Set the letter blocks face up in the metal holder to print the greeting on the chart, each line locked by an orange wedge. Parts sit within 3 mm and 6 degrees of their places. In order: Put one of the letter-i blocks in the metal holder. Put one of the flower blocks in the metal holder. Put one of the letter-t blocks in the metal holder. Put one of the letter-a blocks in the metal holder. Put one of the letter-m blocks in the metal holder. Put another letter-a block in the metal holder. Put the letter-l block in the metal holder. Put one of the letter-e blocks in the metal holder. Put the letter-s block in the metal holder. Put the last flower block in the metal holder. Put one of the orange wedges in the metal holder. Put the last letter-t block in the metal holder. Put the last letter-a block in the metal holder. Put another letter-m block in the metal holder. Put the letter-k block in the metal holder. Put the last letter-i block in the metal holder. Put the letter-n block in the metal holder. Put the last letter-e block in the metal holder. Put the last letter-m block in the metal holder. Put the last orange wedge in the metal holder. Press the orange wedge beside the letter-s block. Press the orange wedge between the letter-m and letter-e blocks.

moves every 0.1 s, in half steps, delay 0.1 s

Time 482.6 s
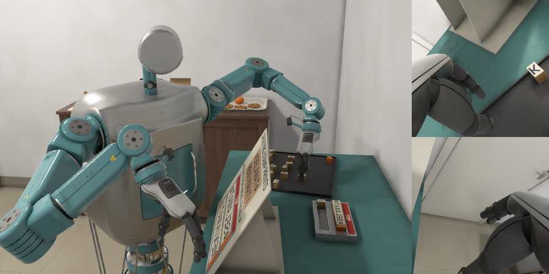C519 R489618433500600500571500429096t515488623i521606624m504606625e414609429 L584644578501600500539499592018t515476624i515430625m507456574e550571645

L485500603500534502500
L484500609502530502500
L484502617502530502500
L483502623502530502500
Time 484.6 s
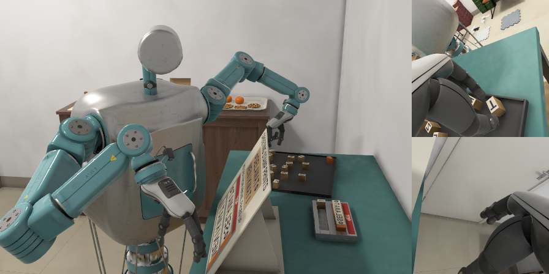C519 R489618433500600500571500429096t515488623i521606624m504606625e414609429 L572647656500600500589500546018t515476624i515430625m507456574e537566652

L484518495500500498500
L488522495
L494522497500502500500
L498518498t500497500
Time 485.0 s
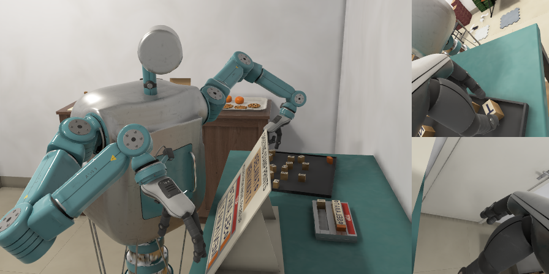C519 R489618433500600500571500429096t515488623i521606624m504606625e414609429 L569651655500600501589499545018t515476624i515430625m507456574e535566653

L502512500t500495500i499503500
hold
Lt500496500i500503500
Lt500496500i500504500
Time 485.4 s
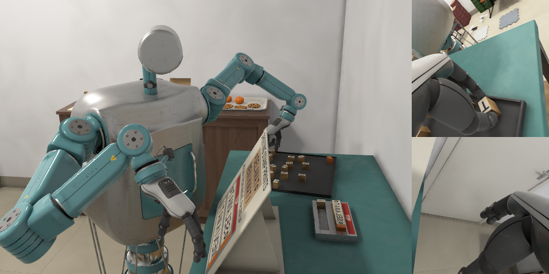C519 R489618433500600500571500429096t515488623i521606624m504606625e414609429 L570653655500600500589500545012t515471624i515432625m507456574e536567653

Lt500496500
Lt500501500i500499500
Lt500495498i501505499m499500499
Lt501489496i502511497m500500497
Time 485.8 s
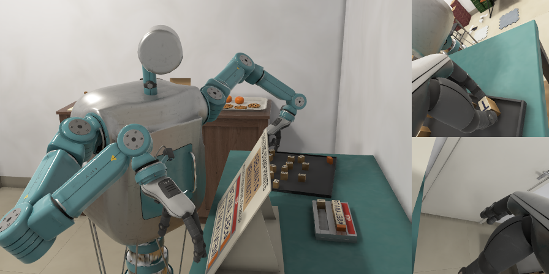C519 R489618433500600500571500429096t515488623i521606624m504606625e414609429 L570653655500600500589500545011t515470625i515433625m507456574e536567653

Lt501485495i502515496
Lm500500497
Lm500500497
Lm500500497
Lm500500497
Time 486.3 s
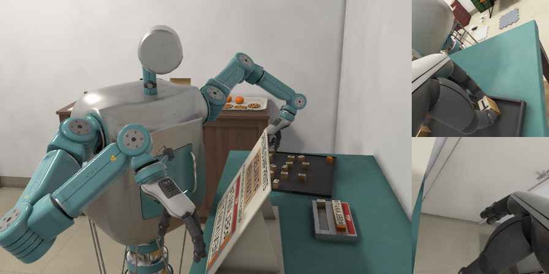C519 R489618433500600500571500429096t515488623i521606624m504606625e414609429 L570653655500600500589500545008t515468624i515435625m506456570e536567653

Lm500500497
hold
L500492500m500500497
L498482500
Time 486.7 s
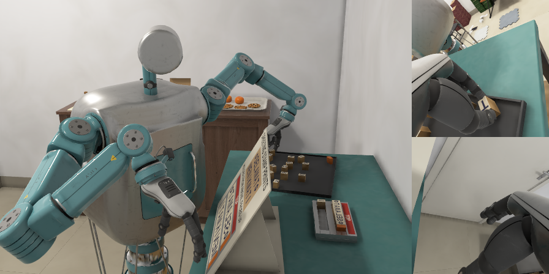C519 R489618433500600500571500429096t515488623i521606624m504606625e414609429 L570653655500600500589500545008t515468624i515435625m507456566e536567653

L498466500
L500456496m500499498
L503454484500502500500
L505462468500504500500
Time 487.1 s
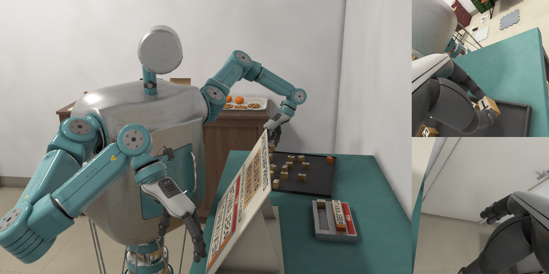C519 R489618433500600500571500429096t515488623i521606624m504606625e414609429 L570647654500600501589499545008t515468624i515435625m507456564e534565653

L508476455500506500500e503484494
L511490443500510500500
L513498425500512502500
L516500407498514500500
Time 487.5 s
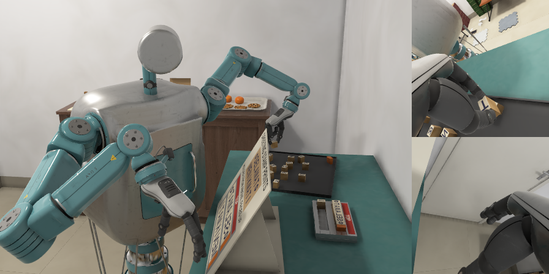C519 R489618433500600500571500429096t515488623i521606624m504606625e414608429 L571641645501600501592499540008t515468624i515435625m507455563e534561652

L520500391498516500500
L520500383500518500500
L521502377500520500500
L521502377498520500500
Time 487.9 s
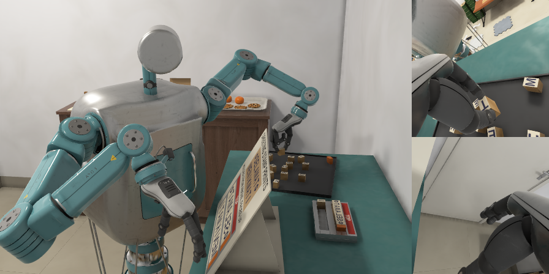C519 R489618433500600500571500429096t515488623i521606624m504606625e414609429 L575641623500600501596499529008t515468624i515435625m507455563e541564650

L521502377498518500500
L521500377500518500500
L521500375500518500500
L521502375498518500500
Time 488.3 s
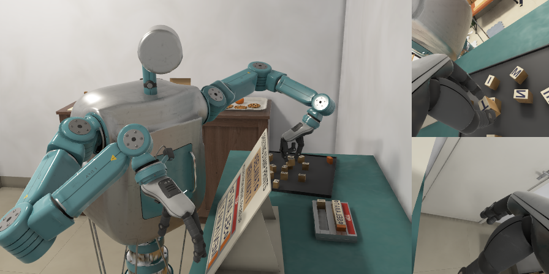C519 R489618433500600500571500429096t515488623i521606624m504606625e414609429 L579641597501600501599499515008t515468624i515435625m507455563e555576642

L521502377498520500500
L521500377500520500500
L521500375500518500500
L519502377500518500500e547536380
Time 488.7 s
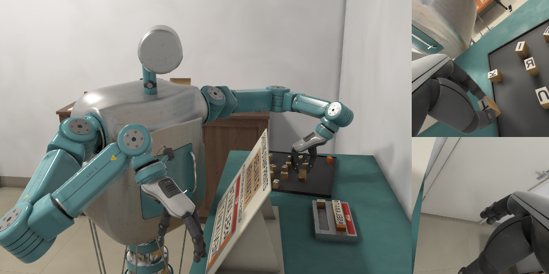C519 R489618433500600500571500429096t515488623i521606624m504606625e414609429 L584641570500600501600500500008t515468624i515435625m507455563e570595624

L518502385498518500500e538502387
L517500397498516498500e529484396
L513502417500514498500e518484413
L509506439500510498500e510486433
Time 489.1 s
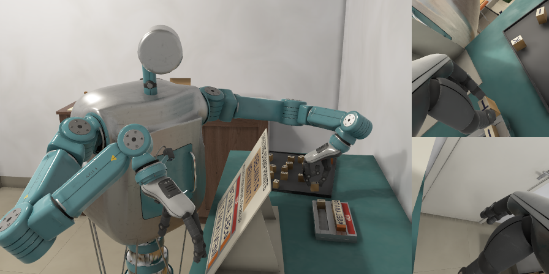C519 R489618433500600500571500429096t515488623i521606624m504606625e414609429 L588641546500600501599500488008t515468624i515435625m507455563e579598599

L508512459498506498500e506488456
L506518474498504500500e502490474
L503514488e501494486
L500504496
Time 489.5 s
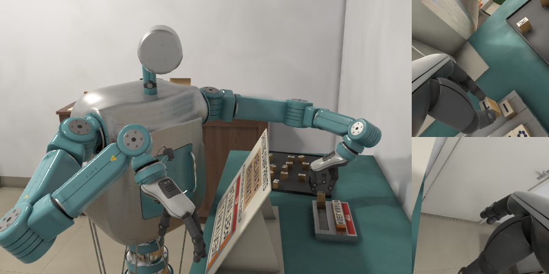C519 R489618433500600500571500429096t515488623i521606624m504606625e414609429 L590644535500600501598500482008t515468624i515435625m507455563e580596588

hold
hold
L502506500498500502500
L504512502496500504500
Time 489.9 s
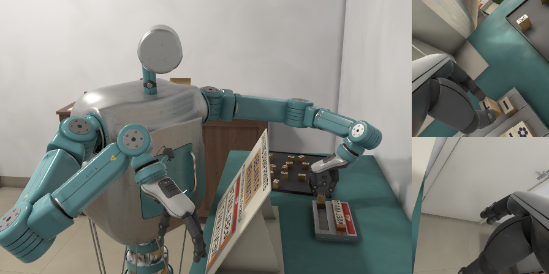C519 R489618433500600500571500429096t515488623i521606624m504606625e413608429 L590644535500600501598500482008t515468624i515435625m507455563e580595587

L502516502496500502500
L502520500
L500522500
L500522502
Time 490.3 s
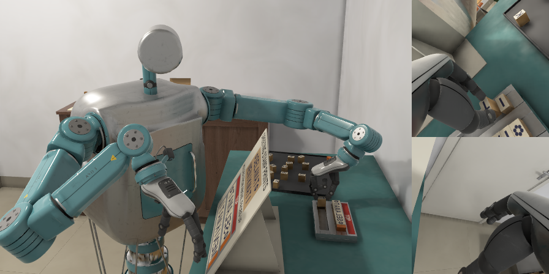C519 R489618433500600500571500429096t515488623i521606624m504606625e413608429 L590648535499600498598501482008t515468624i515435625m507455563e580597588

L502518504
L502514504t501491498i502511497
Lt500497499i500504499
Lt500501500i500499500
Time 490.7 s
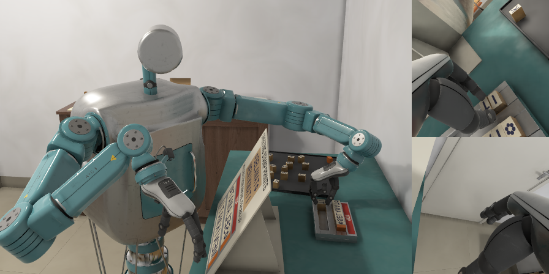C519 R489618433500600500571500429096t515488623i521606624m504606625e413608429 L590652536499600498598501482009t515468624i515435625m507455563e580598588

L498500500t500501500i500498500
Lt500501500i500498500
hold
hold
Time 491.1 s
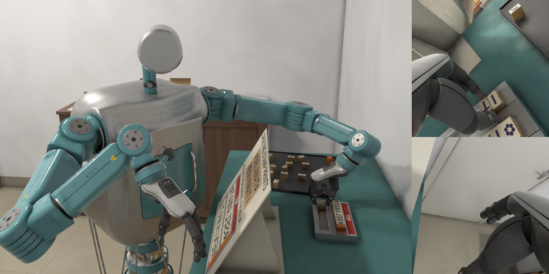C519 R489618433500600500571500429096t515488623i521606624m504606625e413608429 L590652536499600498598501482012t515470624i515433625m507455563e580598588

L500492500
L500482500500498500500t500501500i500499500
L502472504500492500500t500502500m500500501
L503466508500486500500t500504500m500501505
